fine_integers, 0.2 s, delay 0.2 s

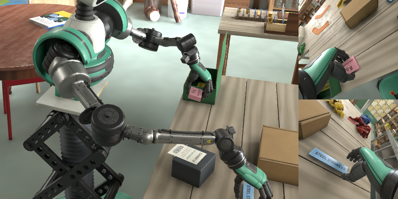R 673 -327 869, -1 -1 -100, 100 -2 -1, 54, tips 15 12 125, 21 82 126, 4 82 125, -12 82 122, -28 85 109. L 440 172 937, -22 1 -98, -98 0 22, 47, tips 15 -14 124, 21 -76 125, 4 -76 125, -12 -76 122, -28 -73 109. Base. Camera 561 -1321 1710, -18 86 -48, 97 22 3
67281,-32662,86857,22402,21990,-184,5434,1505,1229,12467,2091,8172,12553,398,8154,12534,-1232,8237,12171,-2790,8450,10936,44031,17242,93703,21059,-21097,-2399,4689,1523,-1394,12429,2124,-7569,12515,398,-7597,12509,-1235,-7588,12176,-2790,-7253,10943,0,0,0

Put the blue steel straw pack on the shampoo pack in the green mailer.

67489,-29979,86806,22405,21987,-183,5587,1518,1195,12469,2087,8151,12553,398,8254,12534,-1232,8337,12171,-2788,8446,10939,44019,17237,93734,21060,-21098,-2396,3235,1497,-2793,12231,2109,-6828,12414,407,-7162,12410,-1244,-7349,12150,-2803,-7295,10942,-2,6,0
